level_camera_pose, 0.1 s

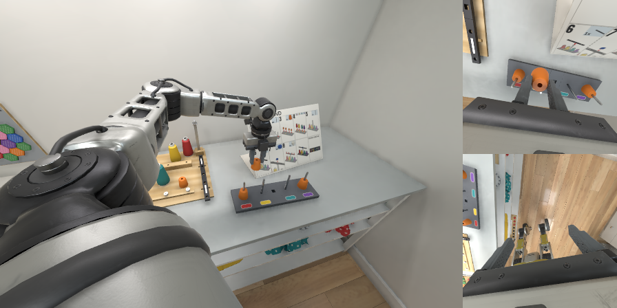R 352 163 16, 0 100 0, 65 0 -76, 110. L 101 396 466, 0 100 0, 98 0 21, 31. Base. Head 49 38. Camera 555, 0 62 79, 100 0 0
R588541254500600500565500424110 L525599367500600500598500521031 B500500500 E500500

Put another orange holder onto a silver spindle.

L539598364500600500598500521000
